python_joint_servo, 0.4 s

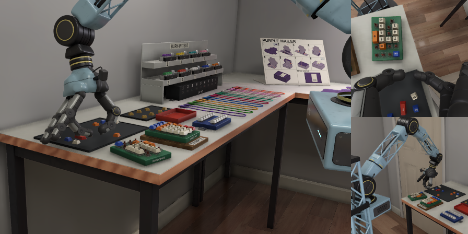R joints 13 47 10 91 4 63 -61, 704 -15 41, -32 22 -92, 58 82 -1, 18, tips 0 -22 158, 30 125 157, 0 19 160, -30 125 157. Torso joints 455. Camera 286 900 340, 21 -95 -24, -97 -23 4
arm.servo_j([0.227, 0.814, 0.183, 1.587, 0.066, 1.094, -1.070])
arm.gripper.move(0.018)
arm.move_thumb(0.000, -0.022, 0.158)
arm.move_index(0.030, 0.125, 0.157)
arm.move_middle(0.000, 0.019, 0.160)
arm.move_ring(-0.030, 0.125, 0.157)
torso.move(0.455)

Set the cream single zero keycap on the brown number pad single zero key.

arm.servo_j([0.199, 0.877, 0.206, 1.459, -0.073, 1.200, -1.259])
arm.move_index(0.030, 0.125, 0.156)
